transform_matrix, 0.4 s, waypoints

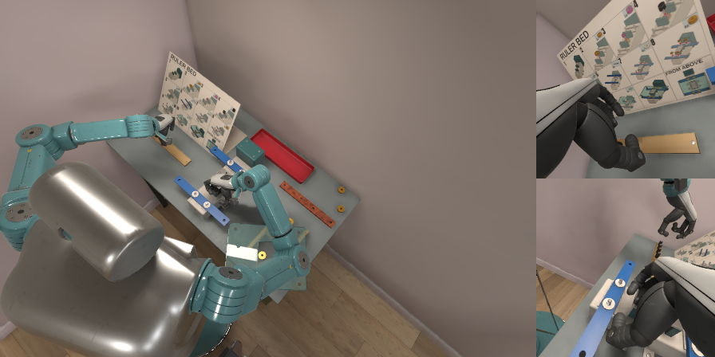R 361 -73 141, -37 15 -92, 41 91 -2, 21, tips 17 22 107, 17 72 107, 6 44 74. L 542 185 151, 0 0 -100, -99 -11 0, 21, tips 17 -22 106, 17 -72 107, 6 -43 74. Base. Camera 19 -303 1120, 44 7 -90, 30 -95 7
right matrix: -0.833 0.407 -0.374 0.361 0.380 0.913 0.148 -0.073 0.402 -0.019 -0.916 0.141; gripper: 0.021; thumb: 0.017 0.022 0.107; index: 0.017 0.072 0.107; middle: 0.006 0.044 0.074
left matrix: 0.112 -0.994 0.001 0.542 -0.994 -0.112 -0.002 0.185 0.002 0.000 -1.000 0.151; gripper: 0.021; thumb: 0.017 -0.022 0.106; index: 0.017 -0.072 0.107; middle: 0.006 -0.043 0.074
base: 0.000 0.000 0.000

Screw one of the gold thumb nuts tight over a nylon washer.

right matrix: -0.833 0.407 -0.375 0.361 0.380 0.913 0.147 -0.073 0.403 -0.020 -0.915 0.141; gripper: 0.056; thumb: 0.017 -0.006 0.124; index: 0.015 0.099 0.125; middle: 0.006 0.044 0.073
left index: 0.016 -0.073 0.107; middle: 0.006 -0.043 0.073
